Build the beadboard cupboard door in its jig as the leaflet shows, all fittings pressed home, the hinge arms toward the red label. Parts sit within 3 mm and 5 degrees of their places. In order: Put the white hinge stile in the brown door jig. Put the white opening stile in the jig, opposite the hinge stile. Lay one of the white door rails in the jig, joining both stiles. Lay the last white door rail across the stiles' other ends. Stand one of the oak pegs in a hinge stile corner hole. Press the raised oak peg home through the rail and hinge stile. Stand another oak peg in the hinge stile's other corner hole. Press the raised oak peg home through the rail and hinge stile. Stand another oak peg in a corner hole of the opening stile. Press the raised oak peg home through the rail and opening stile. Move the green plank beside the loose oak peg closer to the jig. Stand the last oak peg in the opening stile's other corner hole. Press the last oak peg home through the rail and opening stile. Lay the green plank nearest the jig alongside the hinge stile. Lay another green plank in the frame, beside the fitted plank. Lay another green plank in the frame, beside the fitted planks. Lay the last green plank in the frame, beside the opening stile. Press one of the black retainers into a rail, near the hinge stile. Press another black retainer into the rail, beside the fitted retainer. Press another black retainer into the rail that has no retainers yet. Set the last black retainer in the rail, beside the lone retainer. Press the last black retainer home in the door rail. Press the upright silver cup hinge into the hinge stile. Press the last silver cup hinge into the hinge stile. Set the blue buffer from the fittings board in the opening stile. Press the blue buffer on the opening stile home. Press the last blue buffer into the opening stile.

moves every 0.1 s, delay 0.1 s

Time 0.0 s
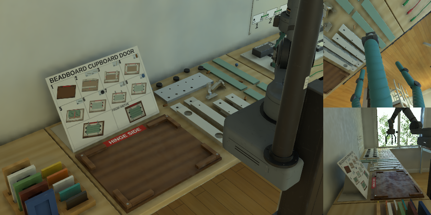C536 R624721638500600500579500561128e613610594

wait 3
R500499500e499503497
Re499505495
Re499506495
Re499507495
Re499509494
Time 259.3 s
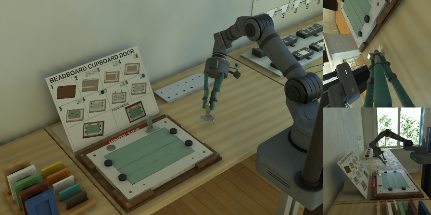C536 R548764617474559424433546559021e592684635

R498513491494501508500
R499516497497501503500
R500511499
hold
hold
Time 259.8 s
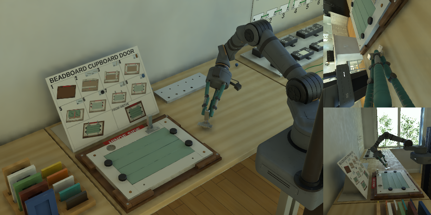C536 R547770615469552421430544557021e592690638

hold
R500503501500499500500
R500506501
R500508501
R500507501
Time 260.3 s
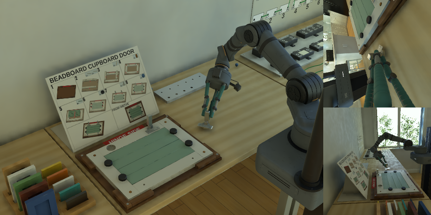C536 R547772615469552420430544556021e592692639

R500504500
hold
R500500500
hold
R500500500500500501511
hold
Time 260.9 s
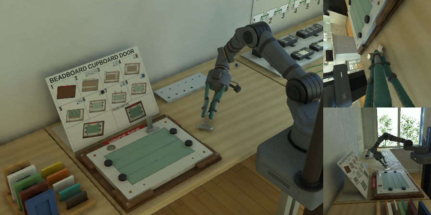C536 R547773615469552421429543556024e592693639

R500500500500500500500
hold
R501499501
R503496508
R506493516501500499500
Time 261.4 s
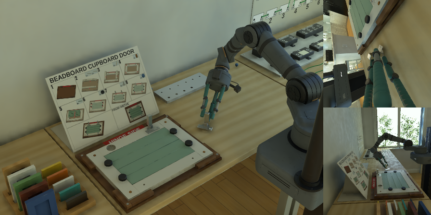C536 R548772617469552421430543556033e592693639

R505490515506500498500
R503488508511500496500
R501487501514500495500e505467479
R499487497515500494500
R498487496516500494500
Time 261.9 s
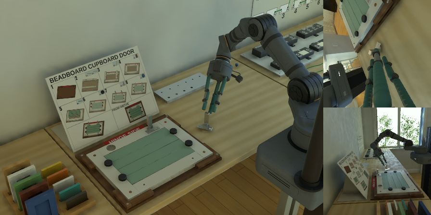C536 R549766620473569433433537565033e595679631

R497488495516500494500
R498488494516500494500
R498487494516499494500
R498488495516499494500
R498490495515500494500
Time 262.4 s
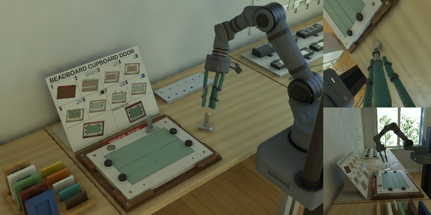C536 R548759617483589458436523574033e596662614

R498492495515500494500
R498494495516500494500
R498497495516500494500
R499499495516500494500
R499503496516500494500
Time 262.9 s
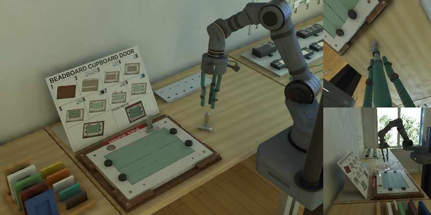C536 R547757615494599486438507579033e595654599

R499508497514501494500
R499513498509501496500
R499515500
R500510500
R501503500
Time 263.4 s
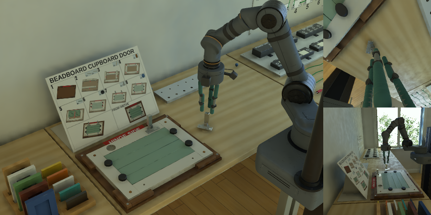C536 R547763614500600500439500579033e591654595

hold
hold
R500507500500498500500
R499513500501497500500
R500514500
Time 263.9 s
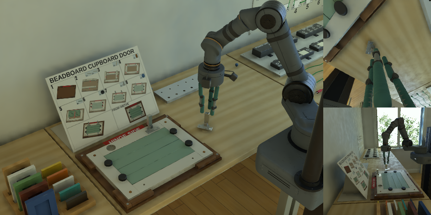C536 R547765614500600500438499578033e590655595

R500512500500499500500
R500507500
hold
hold
R500500500500500501480
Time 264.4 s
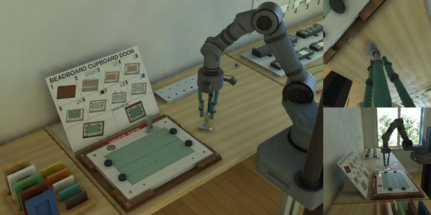C536 R547769614500600501437499578033e588656596

R500500500
hold
hold
hold
hold
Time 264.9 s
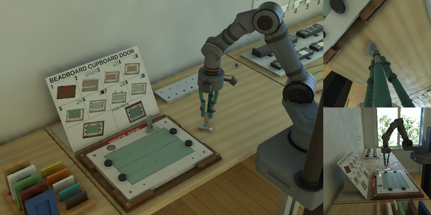C536 R547769614499600501437499578022e588656596

hold
hold
R500492500
R500484500
R500479500
R500477500
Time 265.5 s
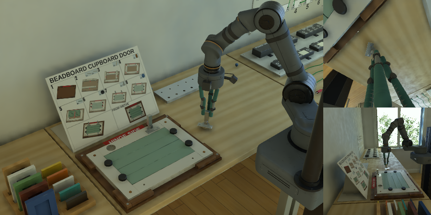C536 R547764614499600501437499578021e591654595

R500474501
R500472500
R500475500
R500480500
R500489500
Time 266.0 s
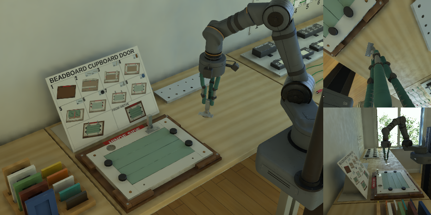C536 R547750614498600501437499577021e597651592

hold
hold
hold
hold
B500503500
B500514500
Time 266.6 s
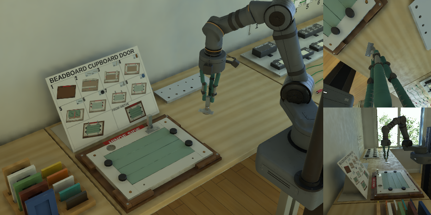C536 R547749614499600500437499577021e596651591

B500529500
B500543500
B501552500
B501557500
B500557500
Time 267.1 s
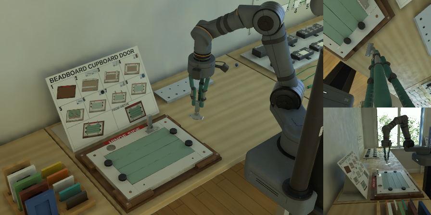C536 R531749602499600500437499577021e578651577

B500552501
B500544501
B500531500
B500517500
R502499502
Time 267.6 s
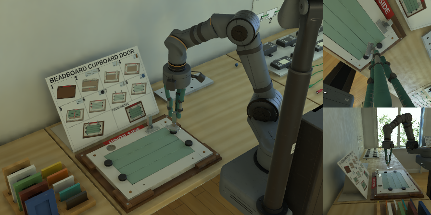C536 R511749586499600501437499577021e561651564

hold
R501500501500500501500
hold
hold
hold
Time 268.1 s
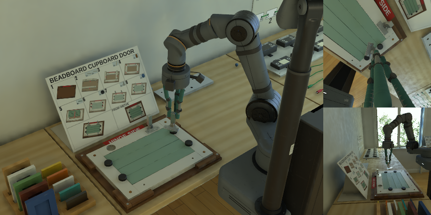C536 R512749587498600501437498577021e562651564

hold
R489500498500494500500
R477499495500487500500
R470500493501484499500
R467500493501483500500
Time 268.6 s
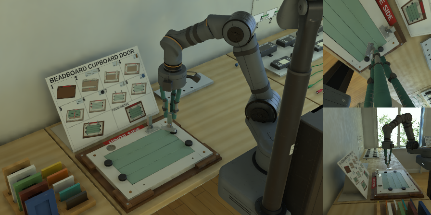C536 R505749585499600500427499569021e555653565

R464501492500483500500
R461501491500483500500
R459502491501483500500
R458503490501483500500
R458504490500484501500
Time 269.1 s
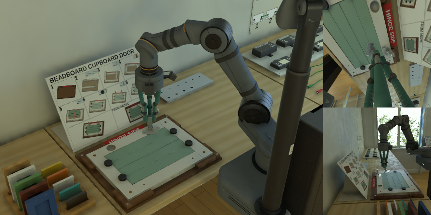C536 R482749580500600500408500538021e536659563

R458504491500484501500
R459504491500483500500
R460505490501483500500
R462505491501483501500
R466505492500483501500
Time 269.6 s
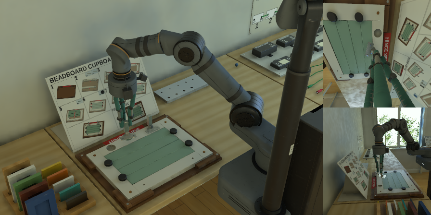C536 R462752576501600500401501510021e516670560

R470507494500484500500
R473511495500486500500
R483514497501491501500
R494515499
R500508500
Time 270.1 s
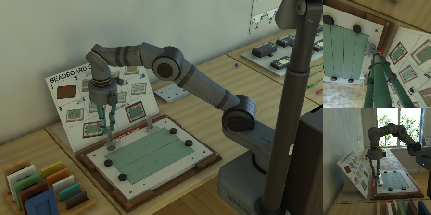C536 R448758573501600501401501486021e505679558

hold
R500500500
hold
hold
R500501499499500501500
